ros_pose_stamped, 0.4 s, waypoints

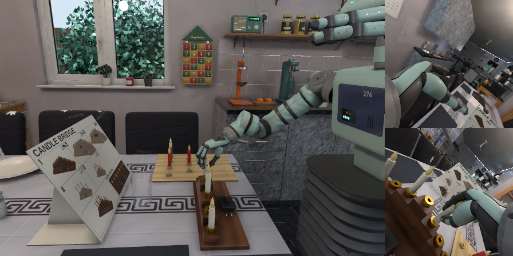R 553 -52 140, 31 9 -94, 92 23 33, 10, tips 11 28 104, 20 50 105, 5 52 105. L 457 357 504, 85 -51 -15, -52 -85 -4, 81, tips 13 10 103, 18 -89 104, 3 -89 105. Base. Camera 637 672 464, -5 -96 -26, -100 5 2
right_pose: {position: {x: 0.5532, y: -0.0516, z: 0.1399}, orientation: {x: 0.606, y: 0.778, z: 0.135, w: 0.097}}
right_gripper: {position: 0.0099}
right_thumb: {thumb_x: 0.0108, thumb_y: 0.0283, thumb_z: 0.1040}
right_index: {index_x: 0.0203, index_y: 0.0499, index_z: 0.1047}
right_middle: {middle_x: 0.0048, middle_y: 0.0518, middle_z: 0.1051}
left_pose: {position: {x: 0.4570, y: 0.3567, z: 0.5041}, orientation: {x: 0.726, y: -0.216, z: 0.632, w: 0.161}}
left_gripper: {position: 0.0806}
left_thumb: {thumb_x: 0.0127, thumb_y: 0.0103, thumb_z: 0.1033}
left_index: {index_x: 0.0178, index_y: -0.0890, index_z: 0.1043}
left_middle: {middle_x: 0.0034, middle_y: -0.0895, middle_z: 0.1053}
base: {forward: 0.0000, left: 0.0000, turn_left: 0.000}

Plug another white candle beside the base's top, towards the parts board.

right_pose: {position: {x: 0.5531, y: -0.0519, z: 0.1381}, orientation: {x: 0.606, y: 0.778, z: 0.135, w: 0.097}}
right_gripper: {position: 0.0000}
right_thumb: {thumb_x: 0.0128, thumb_y: 0.0384, thumb_z: 0.1010}
right_index: {index_x: 0.0188, index_y: 0.0460, index_z: 0.1031}
right_middle: {middle_x: 0.0047, middle_y: 0.0473, middle_z: 0.1029}
left_pose: {position: {x: 0.4570, y: 0.3568, z: 0.5040}, orientation: {x: 0.726, y: -0.216, z: 0.632, w: 0.161}}
